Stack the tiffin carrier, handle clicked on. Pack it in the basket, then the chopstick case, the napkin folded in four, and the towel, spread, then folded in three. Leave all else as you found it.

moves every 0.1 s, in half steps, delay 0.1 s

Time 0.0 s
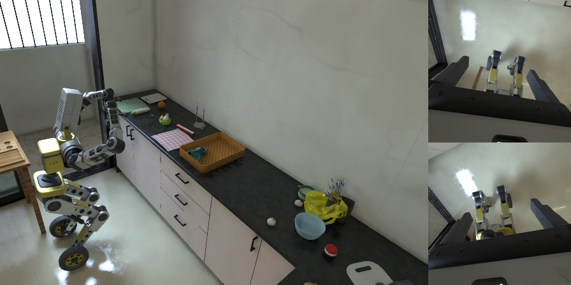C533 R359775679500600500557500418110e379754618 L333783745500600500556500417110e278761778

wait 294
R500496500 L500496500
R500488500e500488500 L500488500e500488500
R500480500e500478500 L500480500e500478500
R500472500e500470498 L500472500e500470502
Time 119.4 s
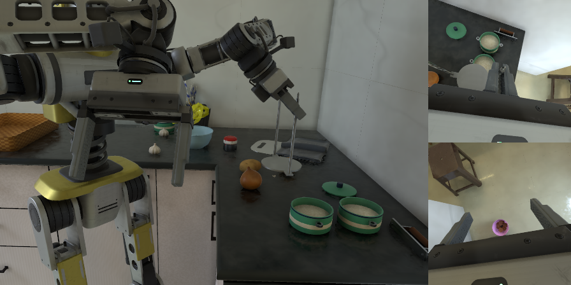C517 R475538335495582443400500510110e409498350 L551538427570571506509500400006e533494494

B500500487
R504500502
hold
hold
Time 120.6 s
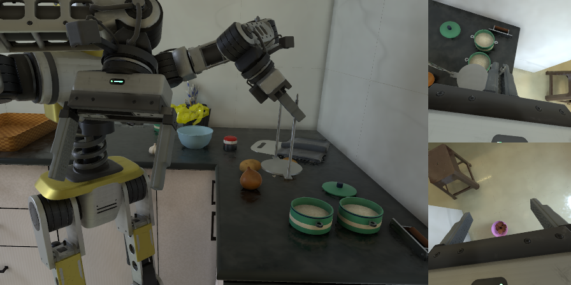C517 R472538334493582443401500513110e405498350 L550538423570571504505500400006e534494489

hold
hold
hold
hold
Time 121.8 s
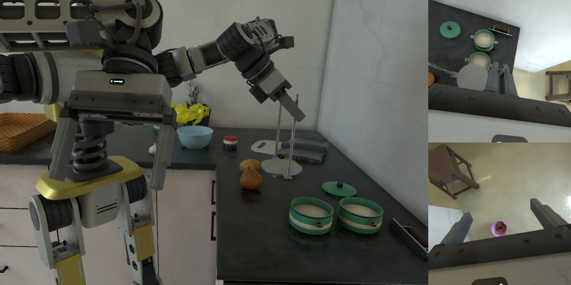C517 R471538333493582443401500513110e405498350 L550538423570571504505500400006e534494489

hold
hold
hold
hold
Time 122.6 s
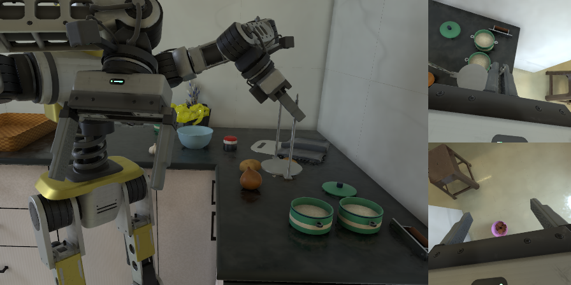C517 R471538333493582443401500513110e405498350 L550538423570571504505500400006e534494489

hold
hold
hold
hold
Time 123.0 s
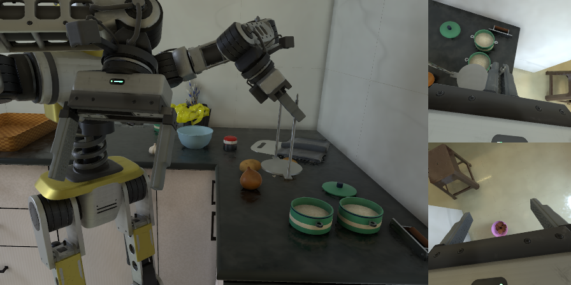C517 R471538333493582443401500513110e405498350 L550538423570571504505500400006e534494489

hold
hold
hold
hold
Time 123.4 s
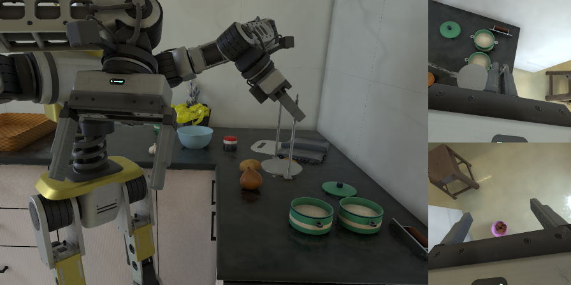C517 R472538333493582443401500513110e405498350 L550538423570571504505500400006e534494489

hold
hold
hold
hold
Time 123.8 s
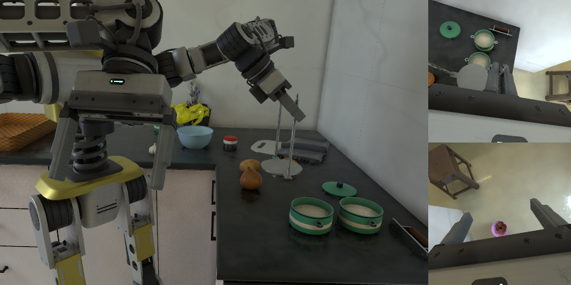C517 R472538333493582443401500513110e405498350 L550538423570571504505500400006e534494489

hold
hold
hold
hold
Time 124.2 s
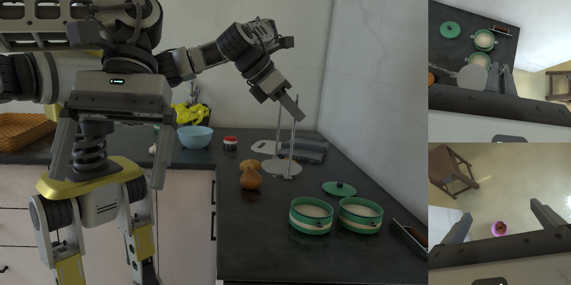C517 R471538333493582443401500513110e405498350 L550538423570571504505500400006e534494489

hold
hold
hold
hold
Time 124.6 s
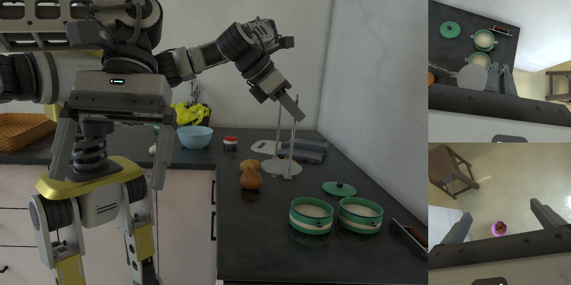C517 R471538333493582443401500513110e405498350 L550538423570571504505500400006e534494489

hold
hold
hold
hold
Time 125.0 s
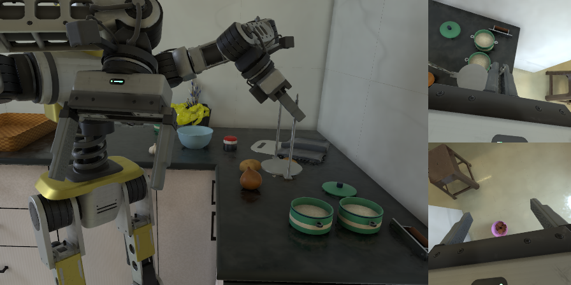C517 R471538333493582443401500513110e405498350 L550538423570571504505500400006e534494489

hold
hold
hold
hold
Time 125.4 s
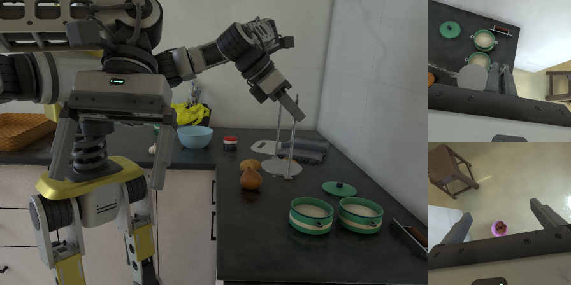C517 R471538333493582443401500513110e405498350 L550538423570571504505500400006e534494489

hold
hold
hold
hold
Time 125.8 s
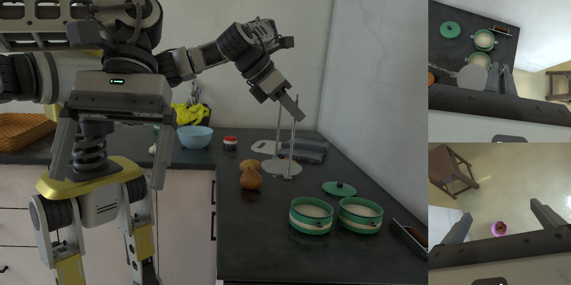C517 R471538333493582443401500513110e405498350 L550538423570571504505500400006e534494489

hold
hold
hold
hold
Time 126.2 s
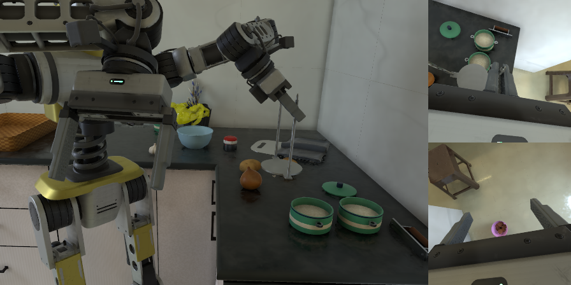C517 R471538333493582443401500513110e405498350 L550538423570571504505500400006e534494489

hold
hold
hold
hold
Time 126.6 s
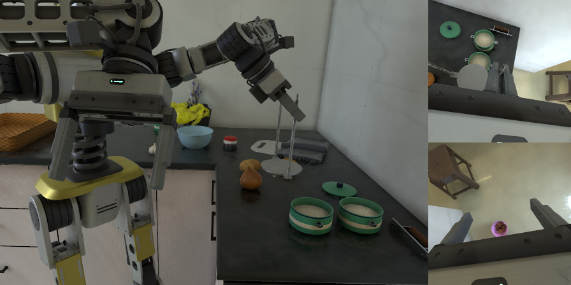C517 R471538333493582443401500513110e405498350 L550538423570571504505500400006e534494489

hold
hold
hold
hold
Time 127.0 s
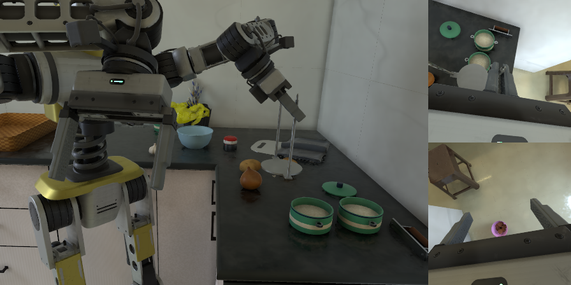C517 R471538333493582443401500513110e405498350 L550538423570571504505500400006e534494489

hold
hold
hold
hold
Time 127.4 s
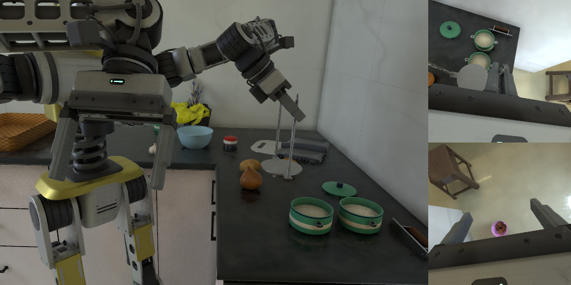C517 R471538333493582443401500513110e405498350 L550538423570571504505500400006e534494489

hold
hold
hold
hold
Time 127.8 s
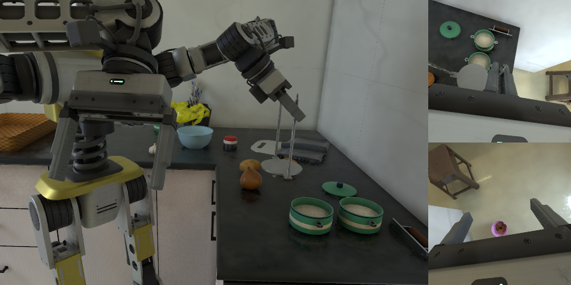C517 R471538333493582443401500513110e405498350 L550538423570571504505500400006e534494489

hold
hold
hold
hold
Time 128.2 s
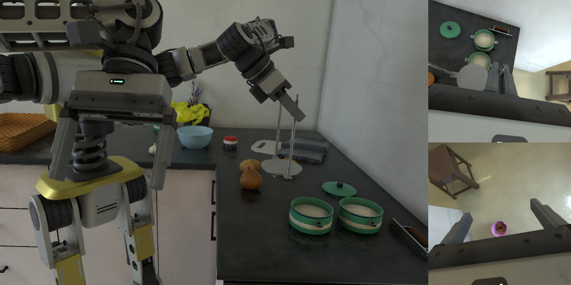C517 R471538333493582443401500513110e405498350 L550538423570571504505500400006e534494489

hold
hold
hold
hold
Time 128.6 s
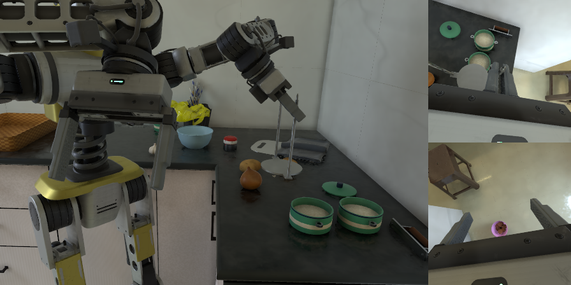C517 R471538333493582443401500513110e405498350 L550538423570571504505500400006e534494489

hold
hold
hold
hold
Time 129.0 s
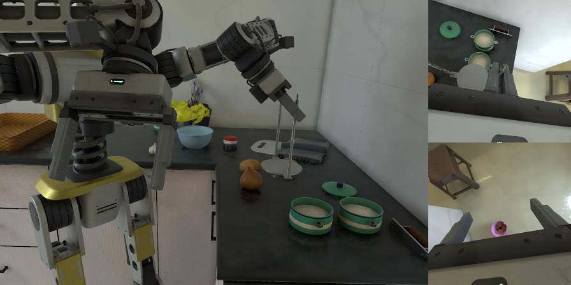C517 R471538333493582443401500513110e405498350 L550538423570571504505500400006e534494489

hold
hold
hold
hold
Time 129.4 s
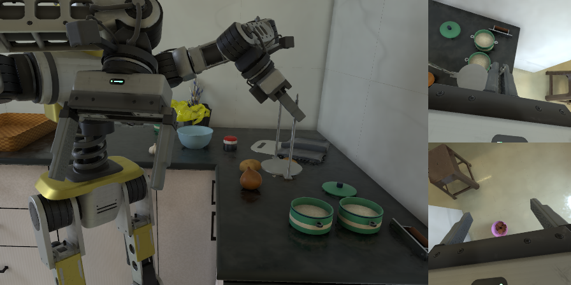C517 R471538333493582443401500513110e405498350 L550538423570571504505500400006e534494489

hold
hold
hold
hold
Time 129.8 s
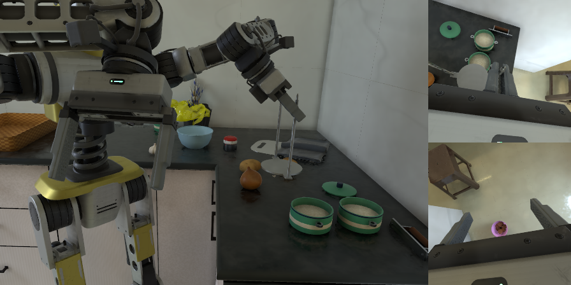C517 R471538333493582443401500513110e405498350 L550538423570571504505500400006e534494489

hold
hold
hold
hold
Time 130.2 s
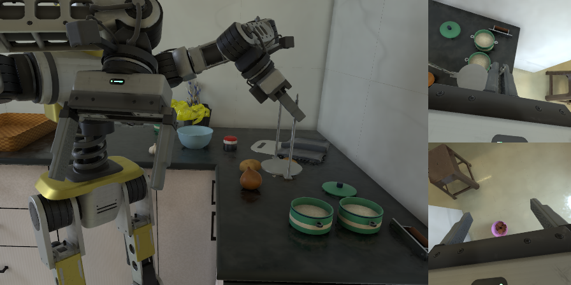C517 R471538333493582443401500513110e405498350 L550538423570571504505500400006e534494489

hold
hold
hold
hold
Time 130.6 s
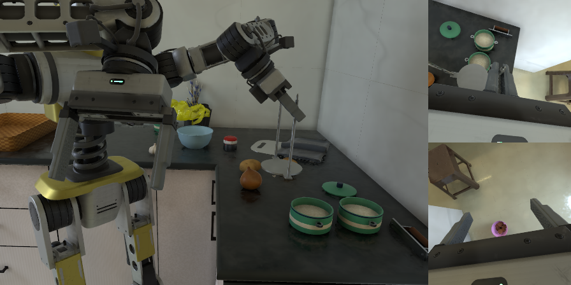C517 R471538333493582443401500513110e405498350 L550538423570571504505500400006e534494489

hold
hold
hold
hold
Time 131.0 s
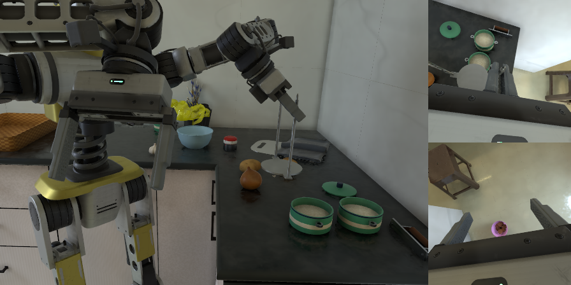C517 R471538333493582443401500513110e405498350 L550538423570571504505500400006e534494489

hold
hold
hold
hold
